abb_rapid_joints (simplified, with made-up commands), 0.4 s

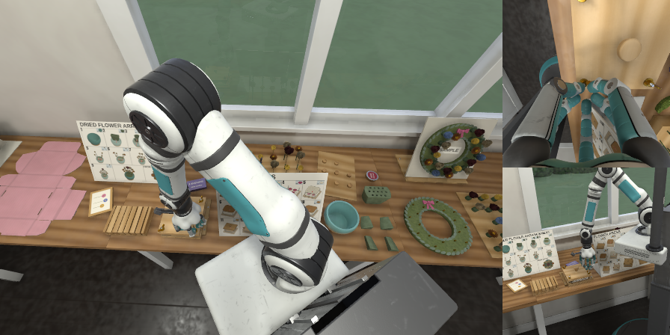R joints -29 34 131 1 14 117, 387 184 110, 0 0 -100, 3 -100 0, 18, tips 0 -17 146, 17 -6 146, 10 12 146, -10 14 146, -17 -6 146. Torso joints 807. Base. Camera 4 151 942, 49 -30 -82, -52 -86 0
MoveAbsJ [-29.1,34.4,130.8,0.7,14.4,116.8], v10, fine, tool0;
g_MoveTo 17.6;
Set_thumb [0.0,-17.3,146.1];
Set_index [16.9,-6.4,146.3];
Set_middle [9.8,12.2,145.5];
Set_ring [-10.0,14.3,146.2];
Set_little [-16.8,-5.7,145.6];
Set_torso [806.9];
Set_base [0.0,0.0,0.0];

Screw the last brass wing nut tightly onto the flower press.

MoveAbsJ [-29.1,34.9,129.8,0.4,15.3,69.1], v20, fine, tool0;
g_MoveTo 19.4;
Set_thumb [0.0,-16.8,146.1];
Set_index [16.8,-5.9,146.5];
Set_middle [10.3,14.4,146.1];
Set_ring [-10.8,15.2,146.3];
Set_little [-16.6,-5.9,145.7];
Set_base [0.0,-0.1,0.0];
